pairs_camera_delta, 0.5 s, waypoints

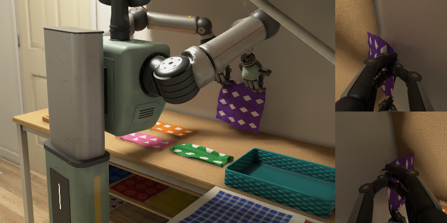R 396 -102 1650, 41 65 63, -59 72 -36, 0, tips 0 -8 145, 23 -4 144, 0 9 149, -23 -5 144. L 274 -141 1766, 42 65 63, 59 -73 36, 0, tips 0 2 144, 23 4 144, 0 -12 150, -23 3 144. Base. Camera 1373, 3 -96 -28

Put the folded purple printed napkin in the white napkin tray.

R: position x=+28 y=+29 z=+6 rotation rx=-3.6 ry=-3.2 rz=+3.2 thumb thumb_x=+0 thumb_y=+15 thumb_z=-7 index index_x=+0 index_y=-1 index_z=-1 middle middle_x=+0 middle_y=-13 middle_z=-5 ring ring_x=+0 ring_y=+0 ring_z=+0 | L: position x=+21 y=+30 z=+0 rotation rx=-3.2 ry=-3.1 rz=+3.3 thumb thumb_x=+0 thumb_y=-11 thumb_z=-6 index index_x=+0 index_y=+0 index_z=+0 middle middle_x=+0 middle_y=+16 middle_z=-7 ring ring_x=+0 ring_y=+1 ring_z=-1 | base forward=+0 left=+0 turn_left=+0.0
